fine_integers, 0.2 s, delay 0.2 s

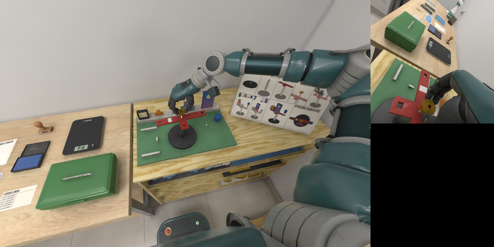R 499 -91 215, 1 3 -100, 18 98 3, 22, tips 15 29 124, 24 65 125, 7 65 124, -10 43 56, -22 42 51. Base. Head -13 53. Camera 126 -21 634, 58 -13 -80, -22 -97 0
49863,-9129,21517,2846,31232,488,2171,1487,2850,12414,2428,6524,12545,658,6518,12446,-1006,4331,5587,-2180,4159,5139,0,0,0,-2261,9261

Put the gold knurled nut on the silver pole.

49965,-9192,19681,2847,31225,484,700,1656,4071,12079,2297,5715,12334,636,5993,12268,-1019,4361,5562,-2110,4071,5222,4,-6,1,-2250,9262
